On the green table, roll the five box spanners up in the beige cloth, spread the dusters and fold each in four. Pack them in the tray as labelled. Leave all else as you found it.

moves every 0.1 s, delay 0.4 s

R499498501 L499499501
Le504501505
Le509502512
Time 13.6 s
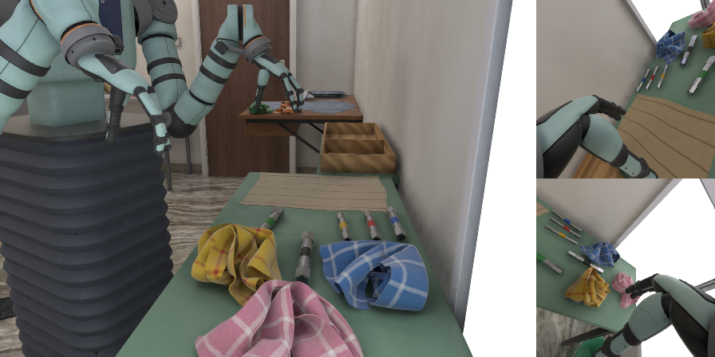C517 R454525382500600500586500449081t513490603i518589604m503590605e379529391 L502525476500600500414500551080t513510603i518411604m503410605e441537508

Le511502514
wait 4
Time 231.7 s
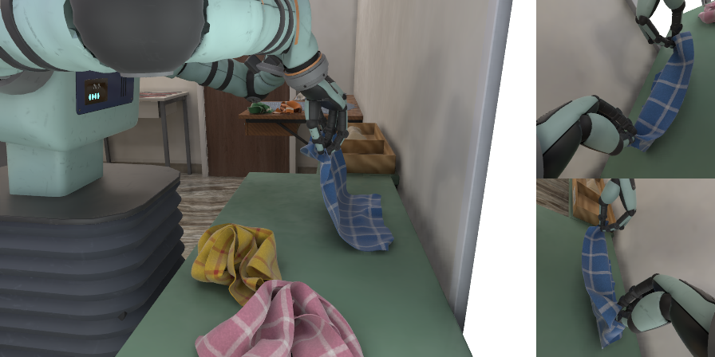C517 R516537410492600495584509554000t512538603i519547605m503545603e474490329 L523537455492600505418491556000t511461602i518457604m502453604e487517532

R482516503498499503500 L482515503502503503500
R482516503498499503500 L483515503502503502500
R482515503 L483515502502503502500
R482515503499499502500 L482515502502503503500
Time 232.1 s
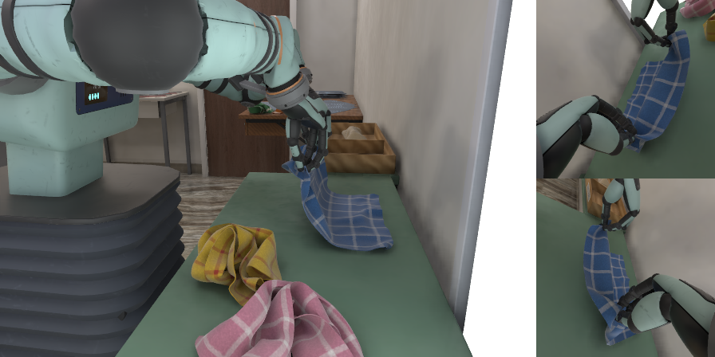C517 R509544411489599492583514555000t512538603i519547605m503545603e474494330 L516544456489599508421486560000t511461602i518457604m502453604e483520534

R482515502498499503500 L482515502502503503500
R482515502498499503500 L482515502502504502500e490513502
R482515503499499503500 L482516502502504502500m502509496
R482516503498499502500 L482515502502503502500
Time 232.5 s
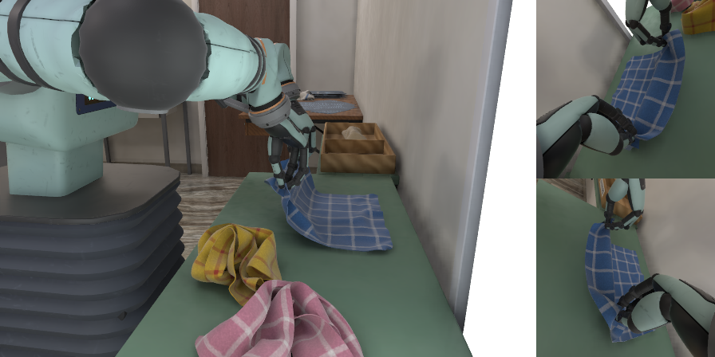C517 R502551412486599490581517555000t512538603i519547605m503545603e474498330 L509551457486598511424482562000t511461602i518457604m502453604e480524536

R482516503498499502500 L482515502502503503500
R483514503499499502500 L483514502502503503500
R489508502 L489508501
R496502500500500501500
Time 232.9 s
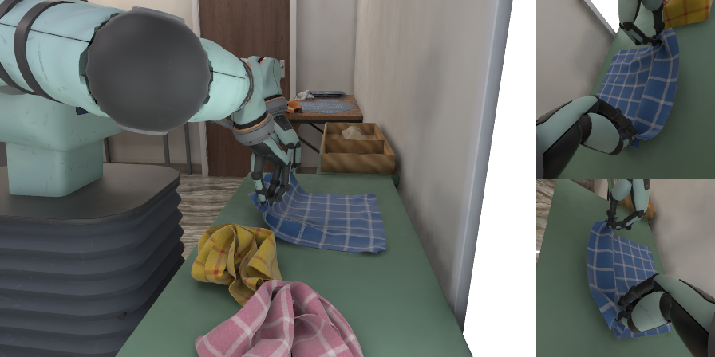C517 R494558413482598487580522556000t512538603i519547605m503545603e475502332 L501558458484598515428478566000t511461602i518457604m504453604e475528537

L499499499
hold
hold
hold
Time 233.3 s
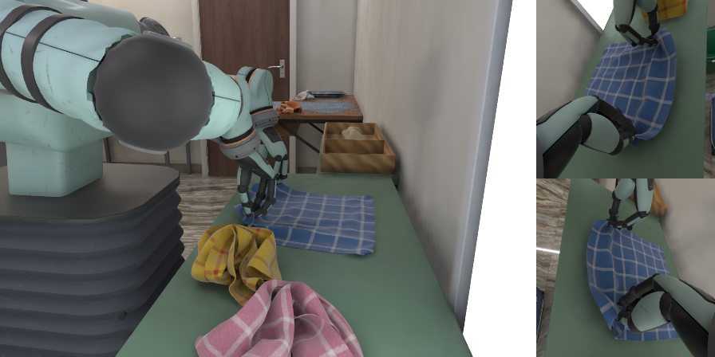C517 R490563414480597486579524557000t512538603i519547605m503545603e475505333 L497563459482597517430475567000t511461602i519457604m505453604e473530538

R498502499501500498500 L499502501498501498500
R498506499502500496500 L498505501497502496500
R497507499502500496500 L498507501497503496500
R497506498502500496500 L498507502497503496500
R497507498503500496500 L498507502497502496500
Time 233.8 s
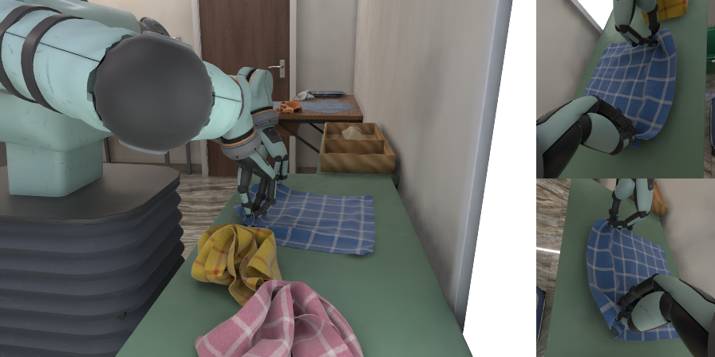C517 R490563414480597486579524557000t512538603i519547605m503545603e474506333 L497563459482597516430476568000t511461602i519457604m505453604e471531539

R497507499503499496500t505526485i497480490 L498507501497502496500t505477486
R497504498504499494500t504519490i497485493m501495498 L497504501495502496500t504483492i498511495m499507498
R496502498505500493500t502504498i498495498m500501500 L496501502494502495500t502498499i499501499m499501500e477508508
R496501497505500493500t502492502i500502500m500506502 L496500503493502494500t502510502i500494501m499497501e476507508
